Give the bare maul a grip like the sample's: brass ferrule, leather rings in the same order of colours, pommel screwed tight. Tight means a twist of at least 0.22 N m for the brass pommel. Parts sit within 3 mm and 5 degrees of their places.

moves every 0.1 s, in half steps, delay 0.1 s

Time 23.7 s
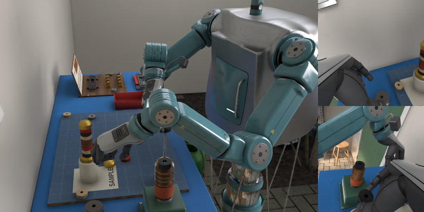C525 R505618469536591478447500415019t516521624i516564625m507545563e499611564 L470625439484591539593500538031t515485624i516422625m506457574e560621442

R500564500
R500578500
R500582500
R500576500e515528520
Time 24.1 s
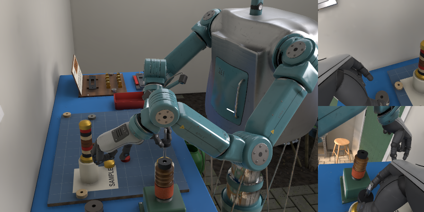C525 R505634469536591478448500415019t516521624i516564625m507545563e503618568 L470625439484591539593500538031t515485624i516422625m506457574e560621442

R500560500e511518515
R499540502
R500518500
hold
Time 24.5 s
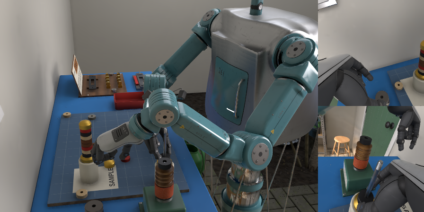C525 R505643469536591478448500415019t516521624i516564625m507545563e505621571 L470625439484591539593500538031t515485624i516422625m506457574e560621442

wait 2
R500500500t500503499i500497499
Rt499500500i500499500
Rt500499500i500501500
R497498503500502500500t500498500i500502500
R485500515500508500500t500498500i500503500
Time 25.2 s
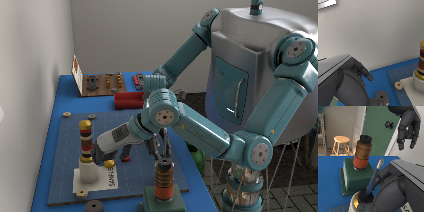C525 R505643469536591478448500415020t516519624i515564625m507545563e505621571 L470625439484591539593500538031t515485624i516422625m506457574e560621442

R471504531500516500500t500497500i500503500
R458508552500526500500t500493500i500512500m500499504
R446510566500534500500t500495500m500500506
R440510574500538500500t500498500i500509500m500500506
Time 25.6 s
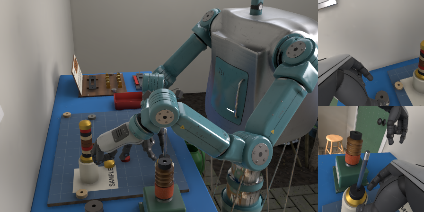C525 R498644477532591473436500423029t516514624i515573625m507544566e505624580 L470625439484591539593500538031t515485624i516422625m506457574e560621442

R438508578500540500500t500501500m500500506
R438508578500540500500m500499505
R440508579500540500500
R440508579500538500500
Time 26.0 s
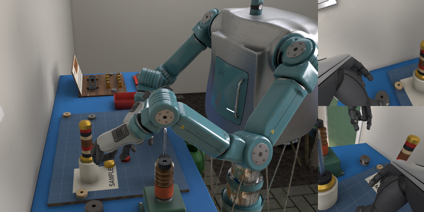C525 R485646493524590464417500444032t516514624i515579625m507544573e507628593 L470625439484591539593500538031t515485624i516422625m506457574e560621442

R440508579502538501500e507502555
R440510579502538501500e507500551
R440508579500540500500e508502547
R440508579500540500500
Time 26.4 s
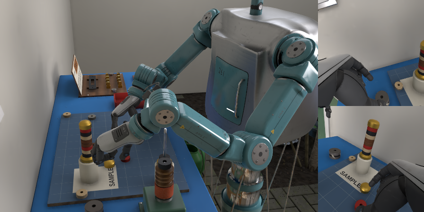C525 R473647507514591460406500466032t516514624i515579625m506543574e508628602 L470625439484591539593500538031t515485624i516422625m506457574e560621442

R441508577500540500500
R441508577500540500500
R441510577502540501500
R439510576502538501500
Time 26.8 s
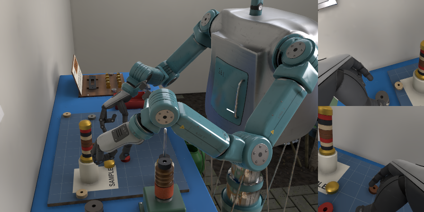C525 R461649523502590457400500494032t516514624i515579625m506543574e511629610 L470625439484591539593500538031t515485624i516422625m506457574e559621442

R439510576502538501500e503494523
R441510577500540500500e502492520
R441510577500540500500
R441510577500540500500
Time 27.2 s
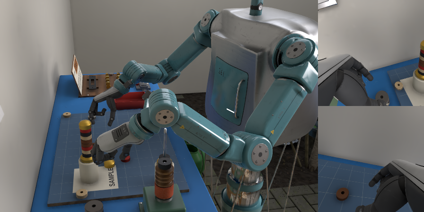C525 R447651539490591459403500522032t516514624i515579625m506543574e512628615 L470625439484591539593500538031t515485624i516422625m506457574e560621442

R439508576502540501500
R439508576502540501500
R440510574500538500500
R440510574500538500500e486490496
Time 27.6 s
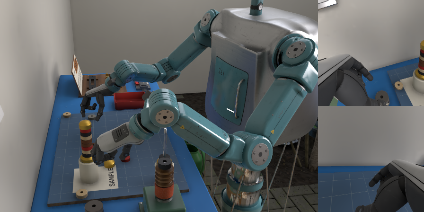C525 R433653557478591464415500552032t516514624i515579625m506543574e512627616 L470625439484591539593500538031t515485624i516422625m506457574e560621442

R440512574502540501500e482488492
R440512574502540501500
R439512572500540500500
R441512566500538500500
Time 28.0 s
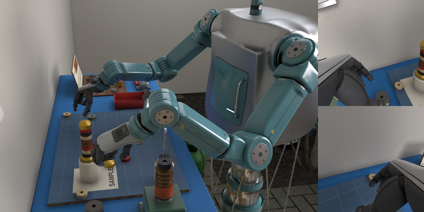C525 R420656573469591471432500574032t516514624i515579625m506543574e508625613 L470625439484591539593500538031t515485624i516422625m506457574e560621442

R446514560502534501500
R458516547502526501500
R470512530499518502500
R485506515499510502500
